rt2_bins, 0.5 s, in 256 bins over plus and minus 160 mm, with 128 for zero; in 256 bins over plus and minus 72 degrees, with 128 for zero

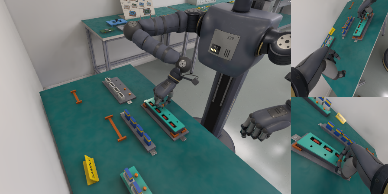R 431 -64 50, 5 -1 -100, 99 -14 5, 1, tips 18 34 106, 18 57 108, 7 44 68, -10 42 60, -21 40 54. L 410 317 183, -1 1 -100, -74 67 2, 27, tips 15 -18 124, 15 -76 125, 7 -43 74, -10 -40 66, -21 -39 59. Base. Camera 919 356 646, -51 -57 -64, -75 66 1

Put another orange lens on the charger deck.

0 128 128 127 128 128 128 255 128 128 128 128 128 128 128 128 127 128 128 127 128 128 128 128 128 128 128 128 128 183 128 128 128 128 128 128 128 128 128 128 128 128 128 128 128 128 128 128
